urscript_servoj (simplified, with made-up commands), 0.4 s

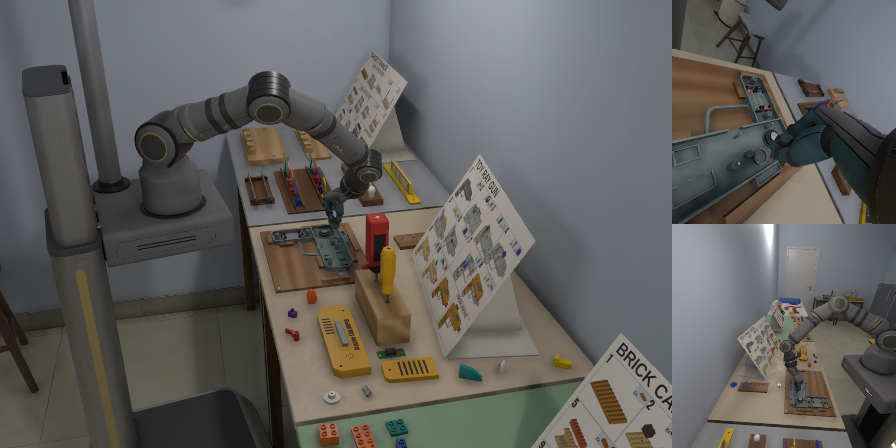R joints 37 60 33 87 2 60 -126, 453 -5 62, 0 0 -100, -35 94 0, 0, tips 12 34 105, 20 40 105, 5 43 105. Torso joints 584. Base. Camera -127 -1506 901, 32 83 -46, 93 -37 -1
servoj([0.6459, 1.0501, 0.5715, 1.5200, 0.0414, 1.0429, -2.1964])
rq_move(255)
set_thumb([0.012, 0.034, 0.105])
set_index([0.020, 0.040, 0.105])
set_middle([0.005, 0.043, 0.105])
set_torso([0.584])
set_base([0.000, 0.000, 0.0000])

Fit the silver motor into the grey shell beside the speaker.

servoj([0.6551, 1.0884, 0.5551, 1.4206, 0.0804, 1.0473, -2.1352])
rq_move(219)
set_thumb([0.013, 0.024, 0.105])
set_index([0.021, 0.056, 0.106])
set_middle([0.005, 0.056, 0.105])
